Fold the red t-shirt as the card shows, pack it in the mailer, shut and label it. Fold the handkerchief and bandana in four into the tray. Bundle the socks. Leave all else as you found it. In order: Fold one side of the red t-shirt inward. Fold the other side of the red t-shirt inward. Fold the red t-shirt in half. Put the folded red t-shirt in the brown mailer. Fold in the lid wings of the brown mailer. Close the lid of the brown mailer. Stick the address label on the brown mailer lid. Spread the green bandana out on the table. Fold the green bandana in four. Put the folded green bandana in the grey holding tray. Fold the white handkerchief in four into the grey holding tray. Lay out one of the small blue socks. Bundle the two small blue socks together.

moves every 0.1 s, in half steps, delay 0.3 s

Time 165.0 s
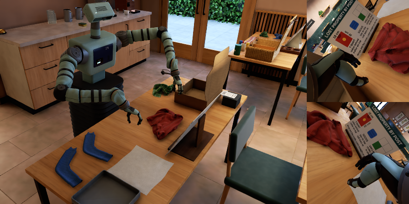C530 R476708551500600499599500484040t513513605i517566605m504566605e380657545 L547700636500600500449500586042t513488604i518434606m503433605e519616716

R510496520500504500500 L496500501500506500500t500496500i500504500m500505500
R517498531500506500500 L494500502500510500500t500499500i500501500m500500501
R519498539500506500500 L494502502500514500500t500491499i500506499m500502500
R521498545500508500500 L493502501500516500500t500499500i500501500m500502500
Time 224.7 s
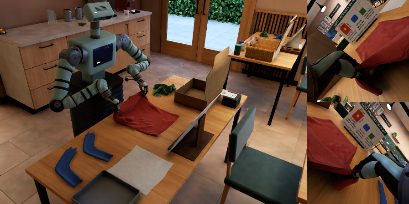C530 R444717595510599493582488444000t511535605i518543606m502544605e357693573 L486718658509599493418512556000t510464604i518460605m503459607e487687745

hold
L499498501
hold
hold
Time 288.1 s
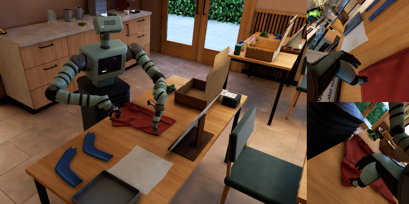C530 R441728589500600500557500582036t513515604i518564605m503563605e359669566 L509729565500600500516500599036t513485605i518436605m503436605e514687661

hold
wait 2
R500496504
hold
R501496503
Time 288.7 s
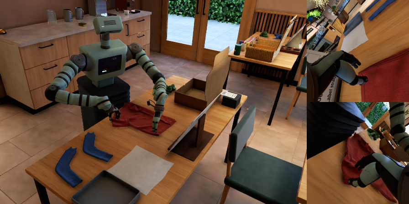C530 R441728588500600500557500582036t513515604i518564605m503563605e359668565 L509730565500600500516500599036t513485605i518436605m503436605e514687662

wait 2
R500502500 L497500501
R501510498 L496504500
R502518497 L496512500
R502524497498500499500 L495520501
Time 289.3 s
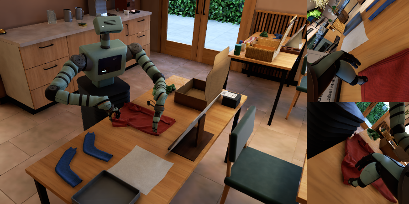C530 R441728589500600500557500582036t513515604i518564605m503563605e359669565 L509730565500600500516500599036t513485605i518436605m503436605e514687661

R501528498 L496524502
R499526502 L499522502
R499520502 L501518503
R501512503 L500512504
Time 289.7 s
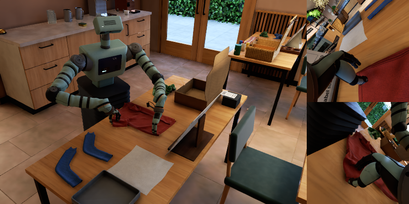C530 R441734587500600500557500582036t513515604i518564605m503563605e360672566 L508734565500600500517500599036t513485605i518436605m503436605e512689661

L500504504
R499502502
R499502502500500500500m500501500
hold
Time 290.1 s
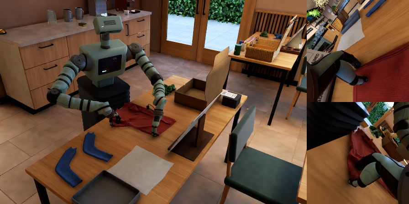C530 R441737587500600500557500582035t513515604i518563605m503563605e360674567 L508737565500600500516500599036t513485604i518436605m503436605e511690661

Ri500501500m500502501
hold
hold
Rt500505500i500496500m500496500 Lt500495500i500505500m500505500
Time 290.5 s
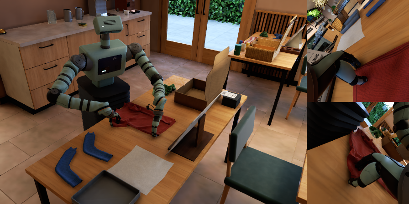C530 R441738587501600500557500582035t513515604i518563605m503563605e360674567 L508737565500600500516500599036t512485604i518436605m503436605e511689660

R501502503
Rt500505500i500496500m500496500 L501502505t500495500i500505500m500505500
R501500503t500504500i500496500m500496500 L501502505t500495500i500505500m500505500
Rt500504500i500496500m500496500 Lt500495500i500505500m500505500
R501502503t500504500i500496500m500496500 L500502504t500495500i500505500m500505500
Rt500504500i500496500m500496500 L501502505t500495500i500505500m500505500
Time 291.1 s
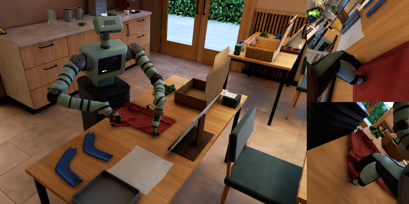C530 R442738588501600500557500582025t513521605i518559605m503558605e361675567 L508737565500600500516500599025t512481605i518443605m503443605e511690661

R501502503t500504500i500496500m500496500 L501504505t501494500i500505500m500505500
Rt500504500i500496500m500496500 Lt500494500i500505500m500505500
Rt500504500i500496500m500496500 L500504504t500494500i500505500m500505500
R500504500t500505500i500496500m500496501 L500504504t500493500i500506500m500505500
